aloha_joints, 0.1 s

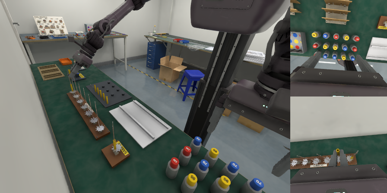R joints 9 76 -40 94 -15 -15 -97, 543 -452 144, 69 0 -72, -1 -100 0, 7. L joints 100 56 -116 116 -72 -3 149, 406 238 216, 0 0 -100, 0 -100 0, 110. Torso joints 873. Base. Camera 673 229 430, -57 -61 -54, -75 65 6
[1.743, 0.981, -2.020, 2.032, -1.253, -0.048, 2.593, 1.00, 0.161, 1.331, -0.696, 1.640, -0.256, -0.268, -1.687, 0.07, 0.873, 0.000, 0.000, 0.000]

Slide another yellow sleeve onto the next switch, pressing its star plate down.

[1.744, 0.981, -2.019, 2.033, -1.255, -0.047, 2.594, 1.00, 0.176, 1.266, -0.741, 1.571, -0.214, -0.258, -1.740, 0.07, 0.873, 0.000, 0.000, 0.000]
